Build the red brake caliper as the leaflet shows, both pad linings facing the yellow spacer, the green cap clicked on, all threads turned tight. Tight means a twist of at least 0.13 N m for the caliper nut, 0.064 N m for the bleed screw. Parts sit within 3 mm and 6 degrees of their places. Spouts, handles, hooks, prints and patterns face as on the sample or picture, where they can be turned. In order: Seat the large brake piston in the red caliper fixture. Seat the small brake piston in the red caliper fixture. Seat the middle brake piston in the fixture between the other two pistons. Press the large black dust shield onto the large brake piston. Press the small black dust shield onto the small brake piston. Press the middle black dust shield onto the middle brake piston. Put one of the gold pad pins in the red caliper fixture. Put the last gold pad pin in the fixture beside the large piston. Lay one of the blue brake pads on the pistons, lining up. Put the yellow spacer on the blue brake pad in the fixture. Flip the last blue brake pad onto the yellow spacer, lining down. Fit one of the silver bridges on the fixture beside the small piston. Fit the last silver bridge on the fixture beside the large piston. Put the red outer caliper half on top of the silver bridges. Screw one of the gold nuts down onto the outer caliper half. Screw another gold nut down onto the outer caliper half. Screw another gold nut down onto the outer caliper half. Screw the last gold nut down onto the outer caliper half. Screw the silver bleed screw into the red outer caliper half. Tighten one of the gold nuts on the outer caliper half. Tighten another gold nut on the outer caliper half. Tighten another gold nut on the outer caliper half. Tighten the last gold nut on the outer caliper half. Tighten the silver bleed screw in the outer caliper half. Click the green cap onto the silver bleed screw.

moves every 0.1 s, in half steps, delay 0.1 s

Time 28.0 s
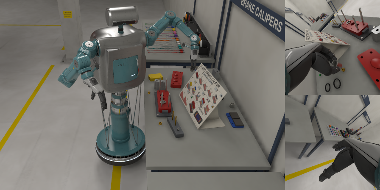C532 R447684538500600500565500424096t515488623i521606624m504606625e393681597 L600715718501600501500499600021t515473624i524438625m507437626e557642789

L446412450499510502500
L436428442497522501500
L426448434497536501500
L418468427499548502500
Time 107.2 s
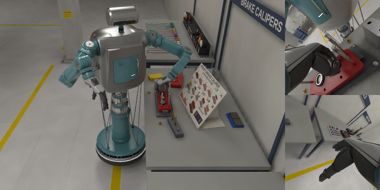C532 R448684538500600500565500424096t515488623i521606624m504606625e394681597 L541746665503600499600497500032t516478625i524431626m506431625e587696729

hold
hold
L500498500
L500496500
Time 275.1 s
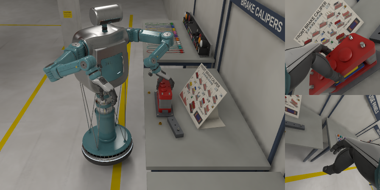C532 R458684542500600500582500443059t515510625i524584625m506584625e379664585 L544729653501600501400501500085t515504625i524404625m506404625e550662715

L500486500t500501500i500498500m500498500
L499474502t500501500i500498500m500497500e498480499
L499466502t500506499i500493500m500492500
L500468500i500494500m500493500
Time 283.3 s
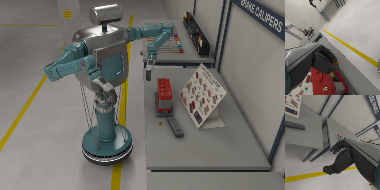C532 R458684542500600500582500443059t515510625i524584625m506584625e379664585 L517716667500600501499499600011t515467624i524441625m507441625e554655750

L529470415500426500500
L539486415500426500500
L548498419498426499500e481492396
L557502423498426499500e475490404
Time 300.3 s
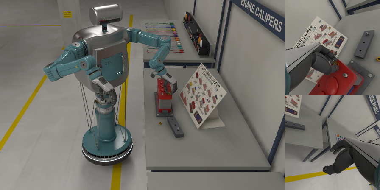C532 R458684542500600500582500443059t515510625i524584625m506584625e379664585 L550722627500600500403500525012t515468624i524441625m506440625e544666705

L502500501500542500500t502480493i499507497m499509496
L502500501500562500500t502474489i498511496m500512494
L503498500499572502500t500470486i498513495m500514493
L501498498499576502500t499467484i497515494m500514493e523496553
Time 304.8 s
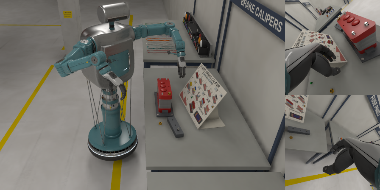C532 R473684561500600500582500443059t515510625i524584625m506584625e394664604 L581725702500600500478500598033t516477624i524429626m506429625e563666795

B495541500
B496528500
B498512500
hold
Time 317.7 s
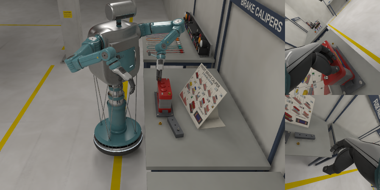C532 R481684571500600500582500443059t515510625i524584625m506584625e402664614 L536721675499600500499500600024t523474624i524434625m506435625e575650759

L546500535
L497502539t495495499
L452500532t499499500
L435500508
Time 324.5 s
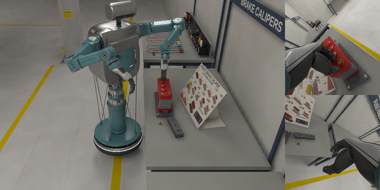C532 R481684571500600500582500443059t515510625i524584625m506584625e402664614 L543722680500600500499500600022t516472625i524435625m507435625e576650765

L439500520t499499500e499502487
L430502494e494500457
L443500474i500508499
L482500463t501500500i500503500m500505499
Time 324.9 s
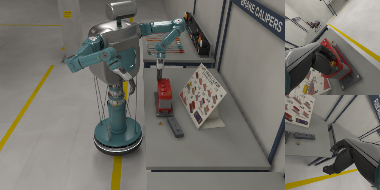C532 R481684571500600500582500443059t515510625i524584625m506584625e402664614 L532722679501600500499500600023t514471624i524434625m506433625e575650758

L528500461i500501500
L558502480m500501500
L567500506
L555500529t492497499m500498501
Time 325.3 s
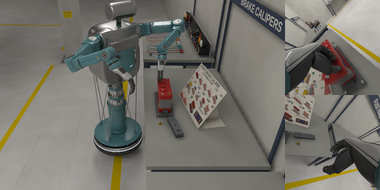C532 R480684571500600500582500443059t515510625i524584625m506584625e401664614 L539722676500600500499500600027t525478625i524435625m506436625e575650759

L527500539t490493499
L473502537t496497499
L439498520t499499500e498496486
L430500494
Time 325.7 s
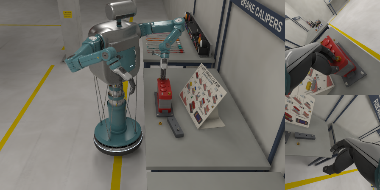C532 R481684571500600500582500443059t515510625i524584625m506584625e402664614 L539722681501600499498501600025t514471624i524428626m506434626e576651764

L443502474t501501500
L482502463m501505498
L528500461
L557502482
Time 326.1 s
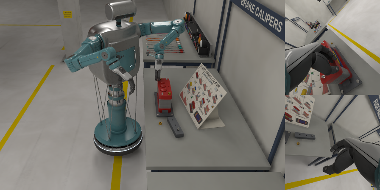C532 R481684571500600500582500443059t515510625i524584625m506584625e402664614 L534722675501600500499500600022t516472624i524435625m507435625e574650756

L567500506
L556500528t492497500m500499501
L525500537t490493499e506494546
L472502536
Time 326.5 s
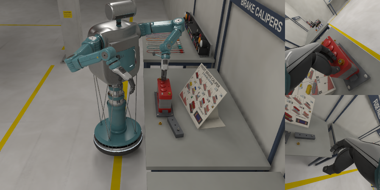C532 R481684571500600500582500443059t515510625i524584625m506584625e401664614 L543722678500600500499500600023t516473625i524435625m507435625e576651762

L438498522t500499500
L432502496
L447502477502494501500
L487502481500456503500e492504453
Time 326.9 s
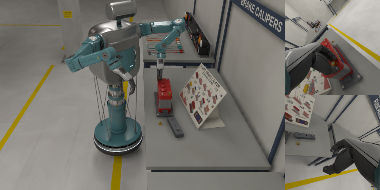C532 R481684571500600500582500443059t515510625i524584625m506584625e402664614 L533722679501600500497500600022t515471624i524435625m507433626e575651758

L534498490500412500500e491508457
L538498498500390500500e484510440
L517498500500384500500e471508413
L501498498500382500500e455510394
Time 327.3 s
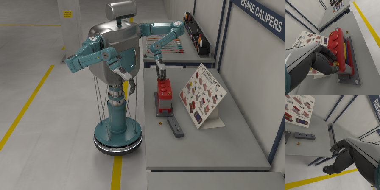C532 R481684571500600500582500443059t515510625i524584625m506584625e402664614 L538722678499600500432499574022t515471624i524435625m507435626e572653746

L498500499500390497500
L499500502501430498500
L499500502
hold
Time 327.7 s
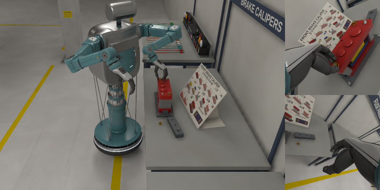C532 R481684571500600500582500443059t515510625i524584625m506584625e402664614 L538722678500600500405500530022t515471625i524435625m507435626e566655733

hold
hold
hold
L500502500500492500500t500497500i500502500m500503500
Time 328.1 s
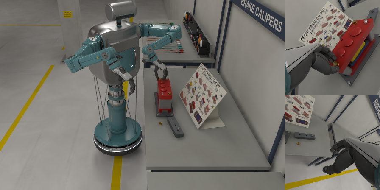C532 R481684571500600500582500443059t515510625i524584625m506584625e402664614 L537722678500600500405500530022t515471625i524435625m507435626e566655733

L500502500498486499500t500495500i500505500m500506500
L500502500t500495500
L499502502500496500500t500499500i500505500m500504500
Lt501491497i499502499m499503498
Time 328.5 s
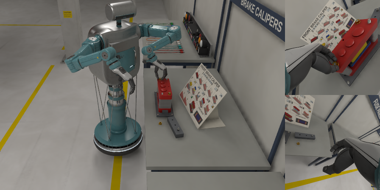C532 R481684571500600500582500443059t515510625i524584625m506584625e402664614 L537722678500600500403501524014t515469625i524439625m507440626e565656732

L500500500500504500500t502484495i499505498m499506497
L500500500500524500500t502484495e507490515
L502500501500546500500t501484494i499505498m500508496
L503500500500564500500t500483494i499506498m500509496
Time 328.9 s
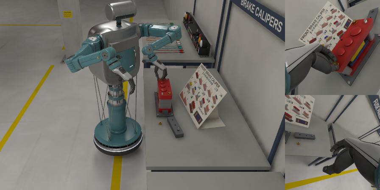C532 R481684571500600500582500443059t515510625i524584625m506584625e402664614 L537722678500600500408500539011t517466624i524441625m506440625e567655735

L503500500500574500500t499481493i499507497m500510495e532486565
L503500500500580500500t499478491i498509496m500511494
L501498498500580500500t499475489i498510496m499512494
L501498498500572500500t498475489
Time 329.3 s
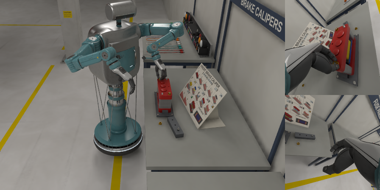C532 R481684571500600500582500443059t515510625i524584625m506584625e402664614 L538722679500600500436500577010t519466624i523441624m506440625e571653745

L501498498499560502500t497473489i498511496m500513494e513494551
L501498498499536502500t496473488i498513495
L498498496499516502500t498475489m500510495
Lt499477490i498513495m499509495
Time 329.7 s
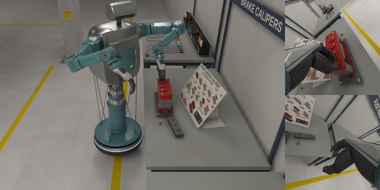C532 R481684571500600500582500443059t515510625i524584625m506584625e402664614 L538722679500600500467500594009t515465624i523440625m506443624e575652756

Lt499478491i498512496m500507496
Lt500480492i498511496
Lt500489496i499506498m500503498
L495496497t500499500i501500500m499500500
Lt500501500i500499500m499499500
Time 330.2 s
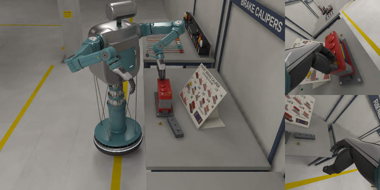C532 R481684571500600500582500443059t515510625i524584625m506584625e402664614 L538722679500600500467500594010t514466624i523439625m505443624e575652756

L497496498500500500500t500501500i500498500m500498500
L500488500t500501499i500498500m500497500
L504472505t501502499i500497500m500497500
L519464521t501509500i500491500m500490501
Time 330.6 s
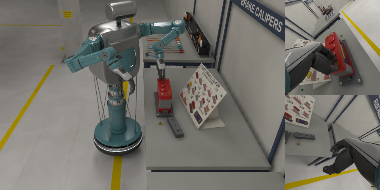C532 R481684571500600500582500443059t515510625i524584625m506584625e402664614 L538719679500600500467500594015t514468623i523437625m505440624e575650757

L538470547500496500500t501509501m501490501
L557480568500492500500t500508501i500495500m501491501e511494599
L571490580500486500500i500498500e502502614
L577498582500482500500e497512618
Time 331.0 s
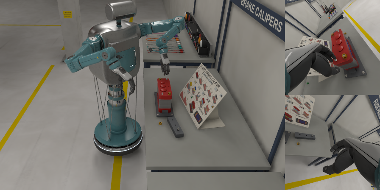C532 R481684571500600500582500443059t515510625i524584625m506584625e402664614 L549715691500600499462501592033t515477624i523429625m506429625e576649776

L581500580502480501500e489522615
L587500574502478501500e480526604
L590502569501478498500e476526596
L596508561501478498500e476526579
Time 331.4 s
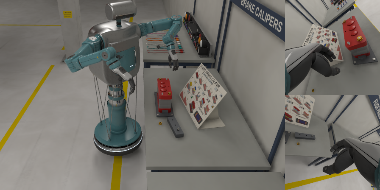C532 R481684571500600500582500443059t515510625i524584625m506584625e402664614 L567715707500600499448500586034t515478624i523429625m506429625e573654799

L600516552501478498500e479524561
L603522544500476500500e484520540
L604528537500476500500e490514525
L604532533501478498500
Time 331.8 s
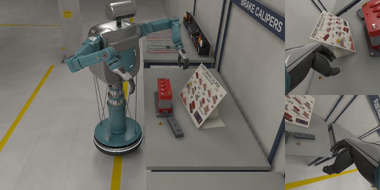C532 R481684571500600500582500443059t515510625i524584625m506584625e402664614 L588719717500600499435500576034t515478624i523429625m506429625e569659808

L604536530501478498500
L605536528500478500500
L605536528500478500500
L605536528501478498500
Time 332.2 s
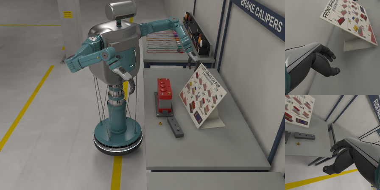C532 R481684571500600500582500443059t515510625i524584625m506584625e402664614 L610727724499600500424500565034t515478624i523429625m506429625e570660807

L603536527501478498500
L603536527500478497500e516500464
L603536527498478499500e518500454
L602536526498482499500
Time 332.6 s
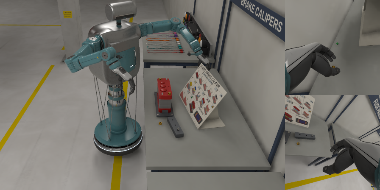C532 R481684571500600500582500443059t515510625i524584625m506584625e402665614 L629733729500600500415500553034t515478624i523429625m506429625e572661802

L596540524501488498500
L577544520501492498500
L551544512
L525534506
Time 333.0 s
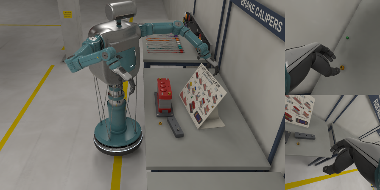C532 R481684571500600500582500443059t515510625i524584625m506584625e402664614 L648743734500600500411500546034t515478624i523429625m506429625e576666788

L509516501
hold
hold
hold
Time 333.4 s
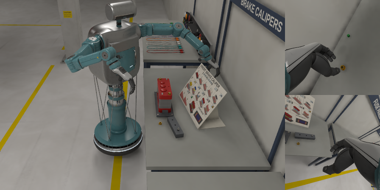C532 R481684571500600500582500443059t515510625i524584625m506584625e402664614 L649745734500600500411500546034t515478624i523429625m506429625e577667787

L500520500
L502538501
L504550501
L504552501
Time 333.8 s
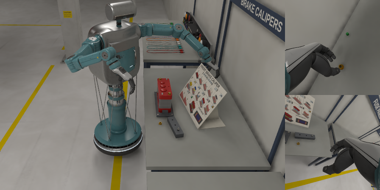C532 R481684571500600500582500443059t515510625i524584625m506584625e402664614 L650751734500600500411500546034t515478624i523429625m506429625e577671785

L502548501
L500538500
L500522500
hold
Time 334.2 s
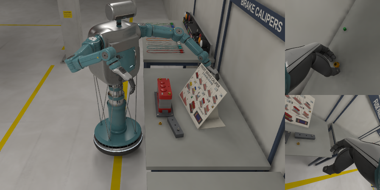C532 R481684571500600500582500443059t515510625i524584625m506584625e402664614 L650759734500600500411500546034t515478624i523429625m506429625e577676781

L500500500500498500500
hold
L500500500
hold
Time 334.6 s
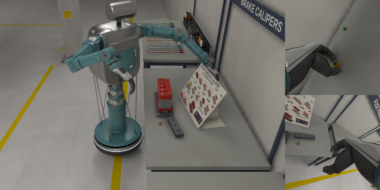C532 R481684571500600500582500443059t515510625i524584625m506584625e402664614 L650759734500600500411500545034t515478624i523429625m506429625e577676781

Lt500494500i500503500m500505500
L500502500
Li500503500m500505500
Lt500495500i500503501m500505500
Lt500496500i500503500m500505500
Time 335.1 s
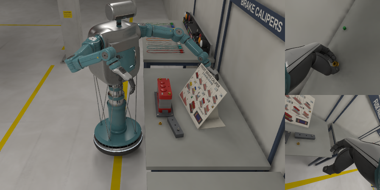C532 R481684571500600500582500443059t515510625i524584625m506584625e402664614 L650760734500600500411500545023t515472624i523432625m506435625e577676781

Lt500496500i500504500m500505500
Lt500496500i500505500m500505500
Lt500496500m500505500
Lt500501500i500505500m500501500
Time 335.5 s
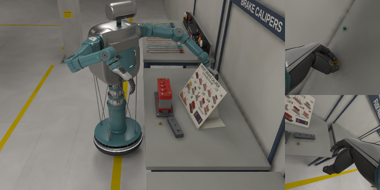C532 R481684571500600500582500443059t515510625i524584625m506584625e402664614 L650760734500600500411500545014t515468625i523437626m506440626e577676781

Li500505500
Li500505500
Li500505500
Lt500496499i500501499m500502499
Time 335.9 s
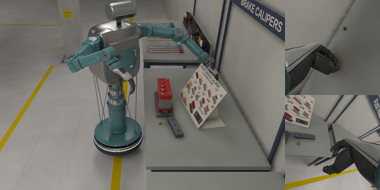C532 R481684571500600500582500443059t515510625i524584625m506584625e402664614 L650760734500600500411500545014t515470625i524442626m506440626e577676781

Lt501491498i500502499m500504499
Lt501492498i500500499
L500498500t501492498i499502499m500504498
L500486500t500491498i499503499m500505498
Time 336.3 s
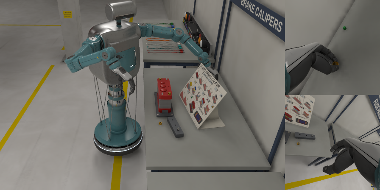C532 R481684571500600500582500443059t515510625i524584625m506584625e402664614 L650760734500600500411500545011t516467624i524442625m506440626e577676781

L496472499t500492498
L480458490m500505498
L460450481
L438446470
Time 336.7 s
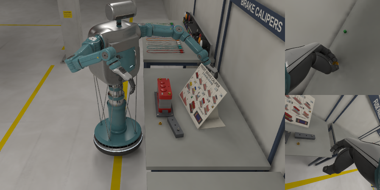C532 R481684571500600500582500443059t515510625i524584625m506584625e402664614 L647753733500600500411500545011t516467624i523442625m506440626e577672784

L422448464
L414450458t500490497i499504498m500506497
L413454457500502500500t500489497i499505499m500507497
L411456456499510502500t500488496i499505498
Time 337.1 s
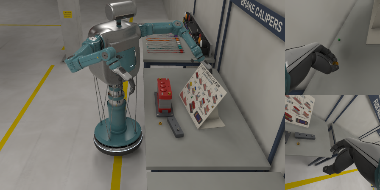C532 R481684571500600500582500443059t515510625i524584625m506584625e402664614 L629741724501600500411501546010t516467624i523442625m507441625e575664794

L411456459500518503500
L411454459502524501500
L411456459500526500500e497482508
L411456456499526502500
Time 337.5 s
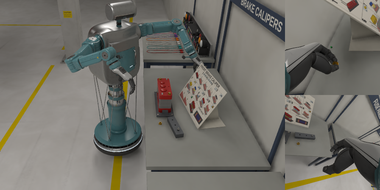C532 R481684571500600500582500443059t515510625i524584625m506584625e402665614 L610732716501600500419501559010t516466624i523443625m507440626e574661798

L411456456500526503500
L411456459502526501500
L413456460500526500500
L416458460499526502500t499489497i500504499m499508496e504478481
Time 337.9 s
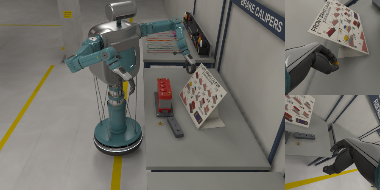C532 R481684571500600500582500443059t515510625i524584625m506584625e402665614 L594724708501600500430500571010t516466624i523443625m507440626e574659797

L420460460500524503500
L434468468502516501500
L450476477
L474488489t499490497i499502499m500507497
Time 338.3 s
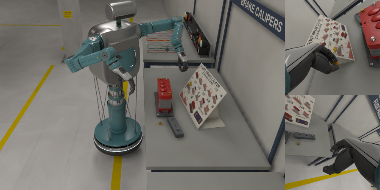C532 R481684571500600500582500443059t515510625i524584625m506584625e402664614 L579716700501600501440500580010t516467624i524443625m506441625e575655792

Lt499492498i499501500m500506498
L500500500
Lm499506497
hold
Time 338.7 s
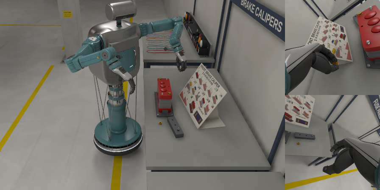C532 R481684571500600500582500443059t515510625i524584625m506584625e402664614 L576715699500600500440500580010t515467624i523442625m507440626e575654790

B500498501
B502493505
B504487510
B505480515
